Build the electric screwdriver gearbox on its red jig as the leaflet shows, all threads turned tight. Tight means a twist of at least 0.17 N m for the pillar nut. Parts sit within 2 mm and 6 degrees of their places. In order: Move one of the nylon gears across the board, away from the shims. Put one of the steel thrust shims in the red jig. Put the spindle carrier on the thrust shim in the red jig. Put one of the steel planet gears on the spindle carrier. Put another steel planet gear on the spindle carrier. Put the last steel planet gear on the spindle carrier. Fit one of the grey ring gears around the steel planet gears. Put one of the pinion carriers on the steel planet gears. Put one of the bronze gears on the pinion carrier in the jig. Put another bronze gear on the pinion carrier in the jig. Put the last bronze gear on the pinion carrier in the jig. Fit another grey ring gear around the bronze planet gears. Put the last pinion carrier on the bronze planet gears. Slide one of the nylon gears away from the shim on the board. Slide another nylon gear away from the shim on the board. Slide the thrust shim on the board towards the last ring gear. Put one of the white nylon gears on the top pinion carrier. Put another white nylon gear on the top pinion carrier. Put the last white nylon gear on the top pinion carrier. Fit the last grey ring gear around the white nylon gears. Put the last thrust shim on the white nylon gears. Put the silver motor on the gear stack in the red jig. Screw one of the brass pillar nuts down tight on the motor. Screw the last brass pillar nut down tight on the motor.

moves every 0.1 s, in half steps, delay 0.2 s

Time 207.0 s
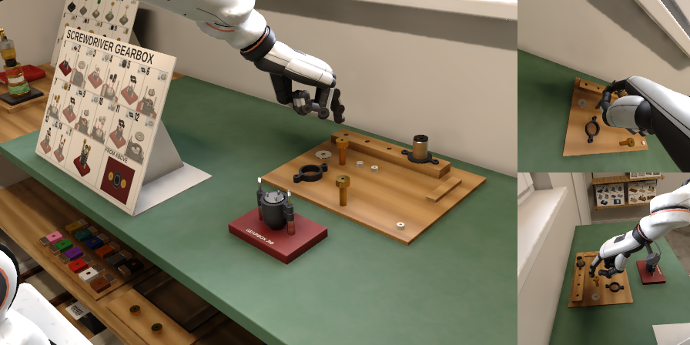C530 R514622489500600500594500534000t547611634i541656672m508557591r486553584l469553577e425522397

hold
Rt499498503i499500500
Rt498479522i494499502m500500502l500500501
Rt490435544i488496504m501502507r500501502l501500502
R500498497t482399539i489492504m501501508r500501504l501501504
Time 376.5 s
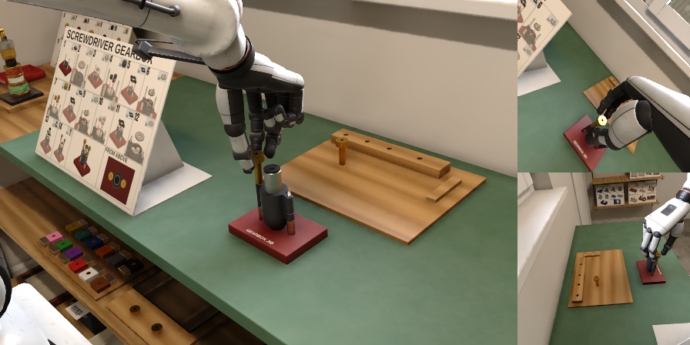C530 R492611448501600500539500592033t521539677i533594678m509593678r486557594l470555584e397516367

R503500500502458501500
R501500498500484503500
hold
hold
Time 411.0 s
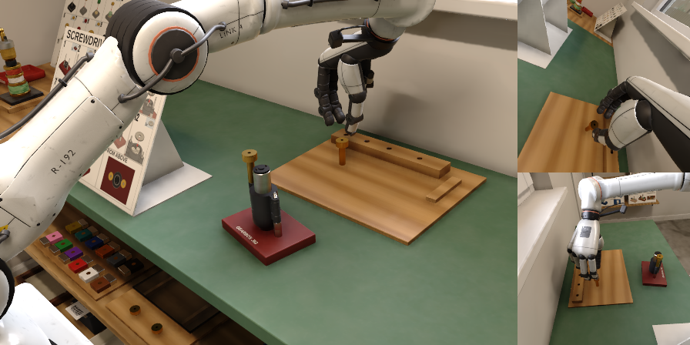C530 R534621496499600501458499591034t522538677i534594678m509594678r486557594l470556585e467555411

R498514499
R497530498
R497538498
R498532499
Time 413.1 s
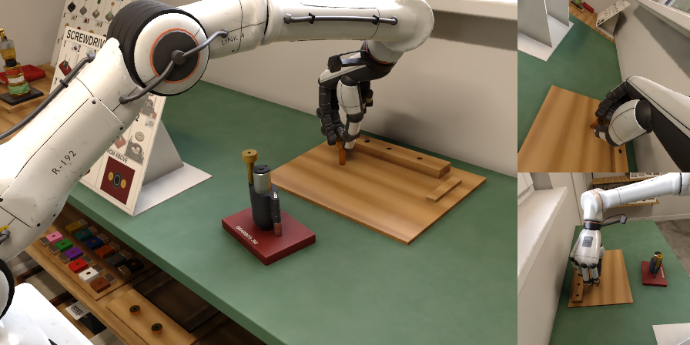C530 R534631496499600501458499591016t522547677i534584678m509585678r486557592l470556583e467555412

R498480499m499493497r500500496
R498470499r500501496l500501497
R498466499r500501496l500501497
R498474499
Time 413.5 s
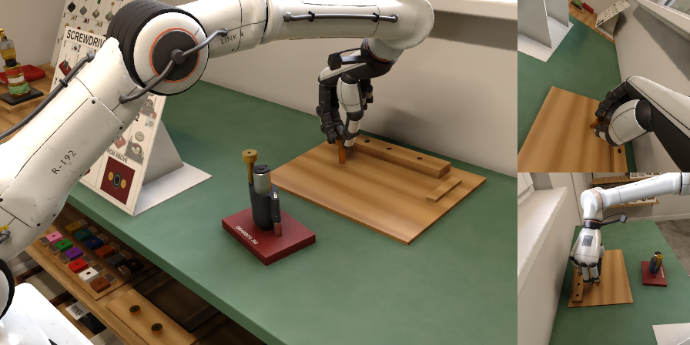C530 R534629496499600501458499591015t522548677i534584678m509585678r486557587l470557578e467555412

Ri498494498m500494498r499501496l500501497
hold
hold
R492482484r500502499l500501499
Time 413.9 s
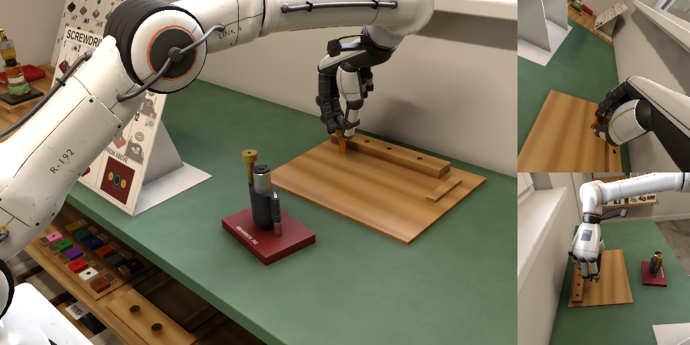C530 R534625496499600501458499591015t522548677i534584678m508585678r486558582l470558575e467554411

R482466467
R470456446
R460460429r499502499
R452464416
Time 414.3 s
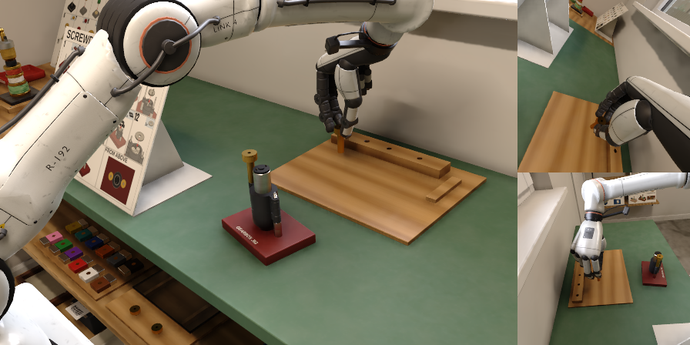C530 R532622493499600501458499591015t522548677i534584678m508585678r486560580l469560573e464550409

R451468415
R452472413
R452474416497498500500
R452474413
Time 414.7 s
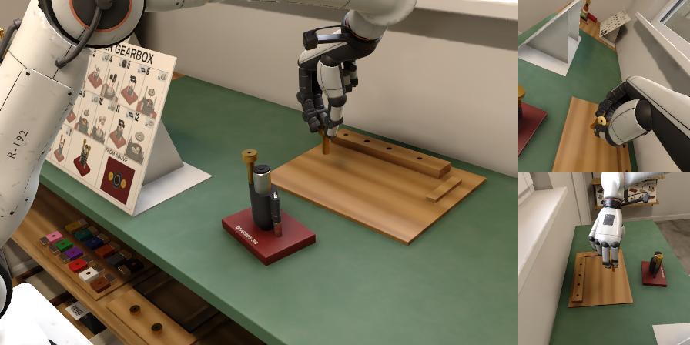C530 R524615478500600502458498591015t522548677i534584678m508585678r485561580l469560572e452534398

R451474415
R452476413
R451476415
R452480416498498503500
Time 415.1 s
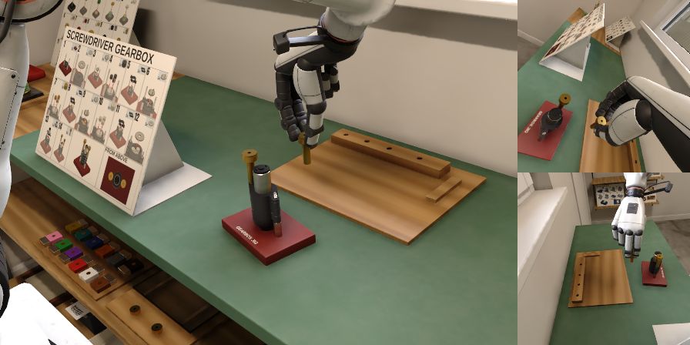C530 R512609458501600502458499591015t522548677i534584678m508585678r485561580l469560572e439524387

R458488422
R467502436
R476510458
R487510481
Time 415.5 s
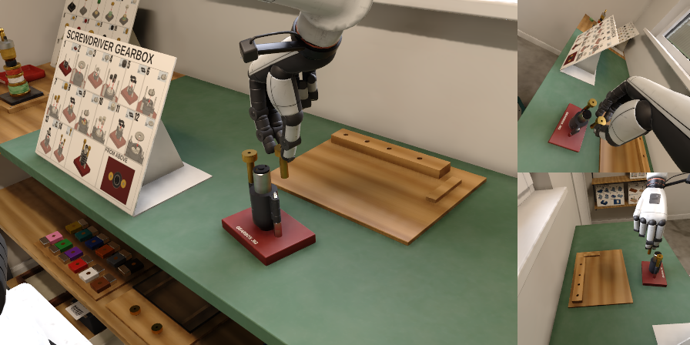C530 R502606440501600502457498590015t522548677i534584678m508585678r485561580l469560572e426518379

hold
hold
hold
R501500498499500502500
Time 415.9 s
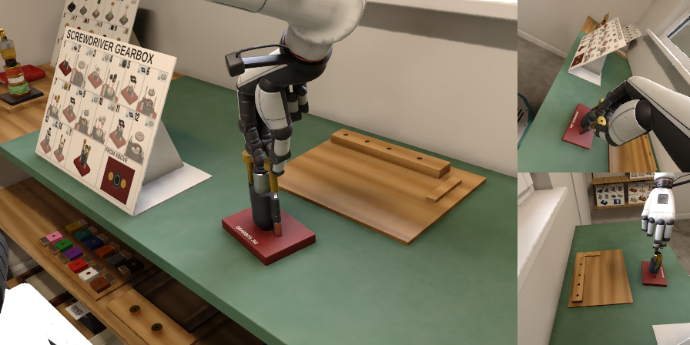C530 R499608435500600502457499590015t522548677i534584678m508585678r485561580l469560572e423518377

hold
R500506500t500512497
R498512499
R498510499
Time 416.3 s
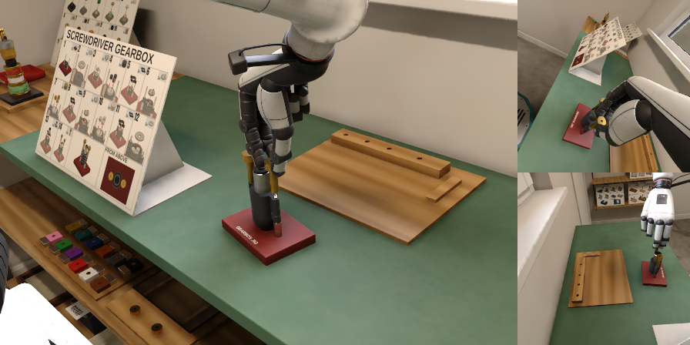C530 R499608435499600501457499590015t522548677i534584678m508585678r485561580l469560572e424518377

hold
hold
R498500499
R498502499
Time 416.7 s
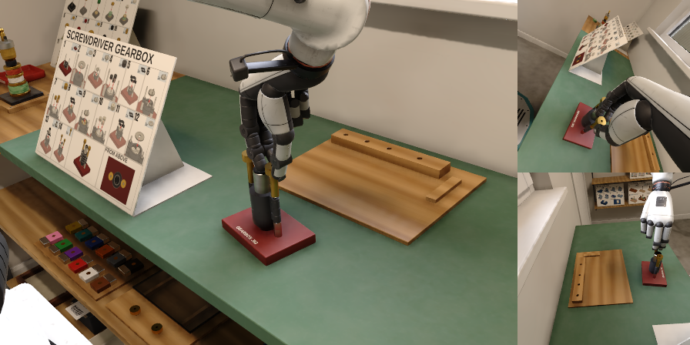C530 R499610435499600501457499590015t522548677i534584678m508585678r485561580l469560572e424518377

R500502500
hold
hold
R498500499500530500500
R497500498500558500500
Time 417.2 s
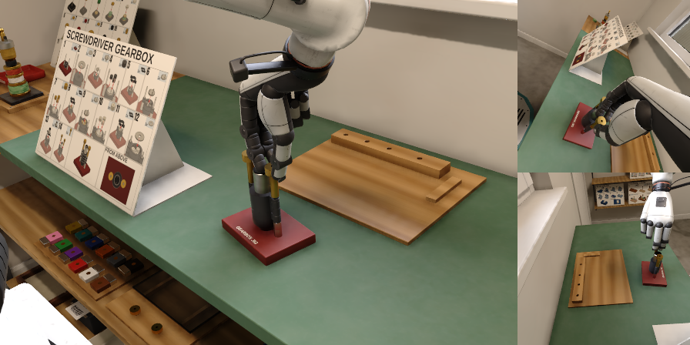C530 R499610435499600501457499590015t522548677i534584678m508585678r485561580l469560572e424518377

R497500498500574497500t500511497m500495498
R497500498500582497500i499495499
R497500498500580497500t500510497m500495498
R498500499500570497500t501510497i499495498
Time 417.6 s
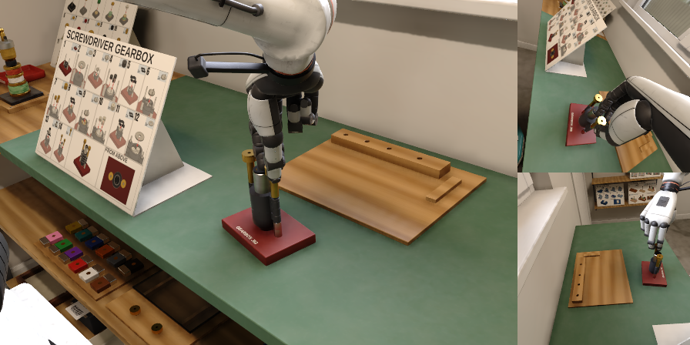C530 R499610435499600500491499600015t521548677i534584678m508585678r485561580l469560572e414516374

R498500499501564496500
R498500499501556496500
R498500499500550497500
R498500499498548499500
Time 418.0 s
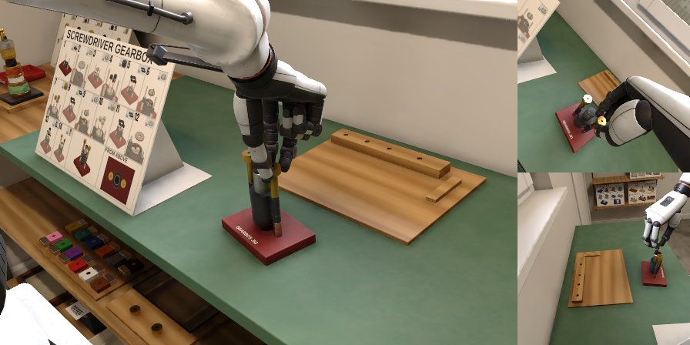C530 R499610435499600501549499587015t521548677i534584678m509585678r485561580l469560572e397516368

R500500500497544498500
R500500500498540496500
R500500500500540497500
R498500499498538499500
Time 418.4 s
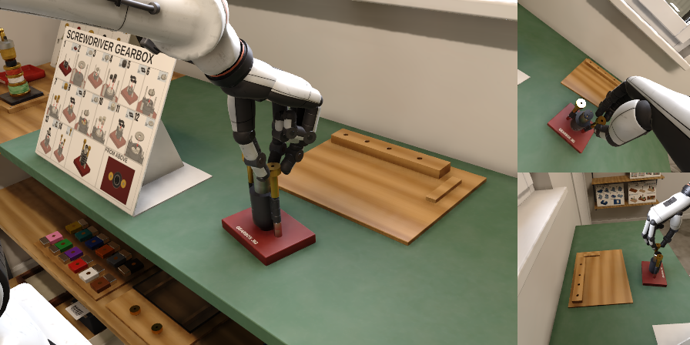C530 R499610435500600501575500566015t521548676i534584678m509585678r485561580l469560572e390517364

R500500500498538499500
R499502502498540499500
R499500502498544499500
R500500500500544500500
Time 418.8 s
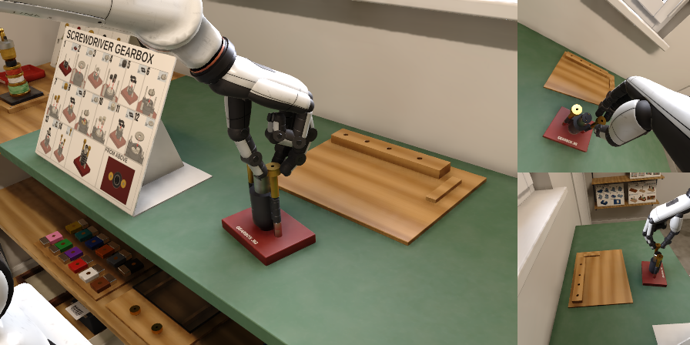C530 R498610435501600501591499541015t521548676i534584678m509585678r485561580l469560572e389518360

R500500500500550500500
R500500500497552500500
R500500500497534500500
hold
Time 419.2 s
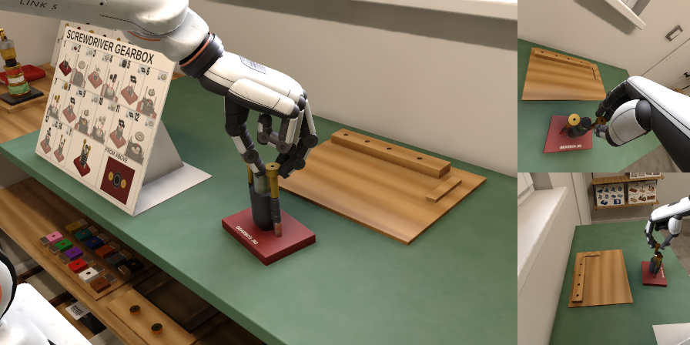C530 R498610436501600501600499506015t521548676i534584678m509585678r485561580l469560572e392517359

hold
hold
hold
R500500500500530500500
R500500500500560500500
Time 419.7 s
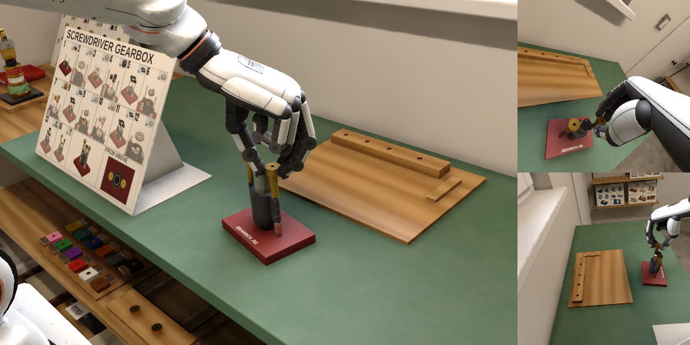C530 R498610436501600500600499496016t521548676i534584678m509585678r485561580l469560572e395517361

R500498500497582500500t502510498
R502498501499594502500
R502500501499598502500
R503500500497600500500
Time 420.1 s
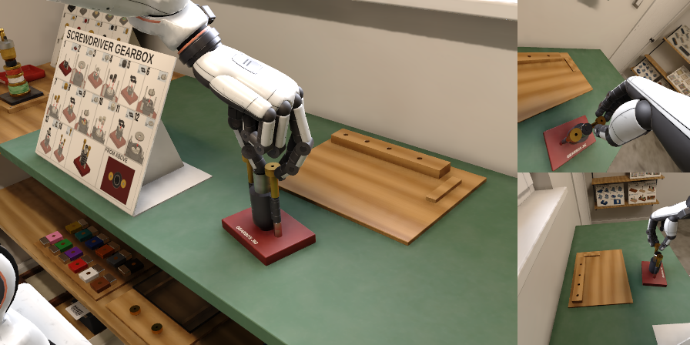C530 R498610436501600500591499459016t521548677i534584678m509585678r485561580l469560572e403516369

R503500500496600502500
R503500500498600503500
R503502500500602503500
R504502498500598503500
